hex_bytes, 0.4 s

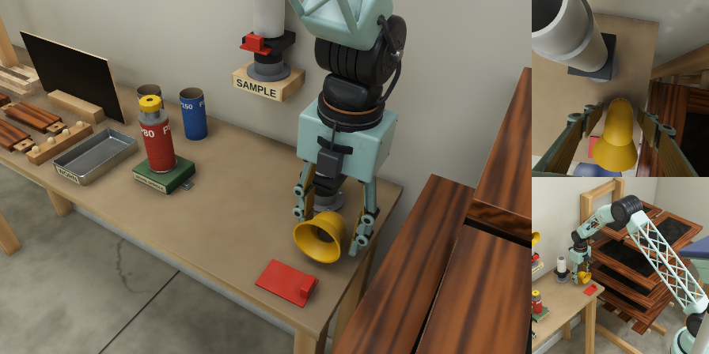R 114 548 496, 0 100 0, 85 0 -53, 84. Camera 1409, 0 65 76, 100 0 0

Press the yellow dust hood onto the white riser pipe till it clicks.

801800800800800800CB9
